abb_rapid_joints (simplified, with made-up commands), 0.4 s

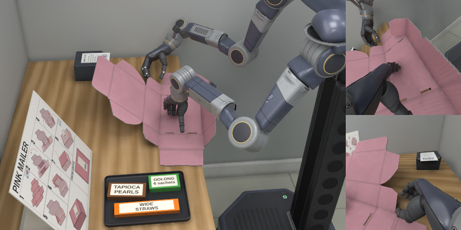R joints 42 26 4 61 54 -83 -30, 502 -355 33, 6 71 -70, 100 -9 0, 34, tips 15 22 124, 21 72 125, 4 72 125, -12 72 122, -27 74 109. L joints 10 43 -70 76 50 -71 -35, 435 -52 25, 7 23 -97, -4 97 23, 96, tips 15 26 115, 21 -120 115, 4 -119 117, -12 -121 113, -28 -117 92. Torso joints 623. Base. Camera 589 1273 1080, -8 -79 -61, -100 9 1
T_ROB_R: MoveAbsJ [42.3,26.1,3.8,60.8,54.1,-83.1,-29.8], v10, fine, tool0;
T_ROB_R: g_MoveTo 34.4;
T_ROB_R: Set_thumb [15.4,22.2,124.1];
T_ROB_R: Set_index [21.1,71.7,125.1];
T_ROB_R: Set_middle [3.8,71.6,124.9];
T_ROB_R: Set_ring [-12.3,72.2,121.8];
T_ROB_R: Set_little [-27.4,74.1,109.4];
T_ROB_L: MoveAbsJ [10.3,43.3,-69.8,76.4,50.0,-71.5,-35.3], v10, fine, tool0;
T_ROB_L: g_MoveTo 96.0;
T_ROB_L: Set_thumb [15.1,25.9,115.3];
T_ROB_L: Set_index [20.9,-119.6,115.4];
T_ROB_L: Set_middle [4.3,-119.1,116.6];
T_ROB_L: Set_ring [-12.5,-120.7,113.3];
T_ROB_L: Set_little [-28.1,-117.0,92.2];
Set_torso [623.0];
Set_base [0.0,0.0,0.0];

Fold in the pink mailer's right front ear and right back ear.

T_ROB_R: MoveAbsJ [41.0,18.1,4.0,73.9,53.9,-84.9,-25.2], v150, fine, tool0;
T_ROB_R: g_MoveTo 34.6;
T_ROB_R: Set_thumb [15.2,22.0,124.1];
T_ROB_R: Set_index [21.0,71.8,125.1];
T_ROB_R: Set_middle [3.9,70.9,124.7];
T_ROB_R: Set_ring [-12.5,71.9,121.9];
T_ROB_R: Set_little [-27.1,74.7,109.6];
T_ROB_L: MoveAbsJ [8.1,44.3,-70.5,73.7,49.1,-72.9,-33.8], v30, fine, tool0;
T_ROB_L: Set_thumb [15.2,26.0,115.2];
T_ROB_L: Set_index [21.0,-119.6,115.5];
T_ROB_L: Set_middle [2.3,-120.0,119.4];
T_ROB_L: Set_ring [-12.5,-120.2,112.7];
T_ROB_L: Set_little [-28.8,-116.7,92.3];
Set_torso [622.2];
Set_base [-0.1,0.0,0.0];
